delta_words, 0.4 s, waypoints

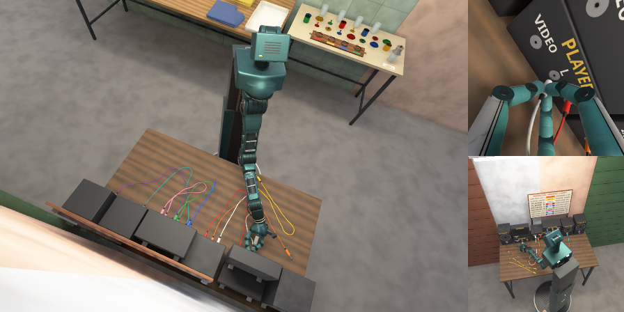R 236 1329 160, -30 41 -86, -89 -45 9, 5, tips 0 -12 152, 6 4 150, -12 7 152. Base. Camera 1374, 10 88 47, 99 -11 0

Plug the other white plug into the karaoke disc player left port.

R left 3 up 1 near 8 tipnear 1 cw 1 tipleft 1 close 5t500515491i485491489m522487485 B500500500
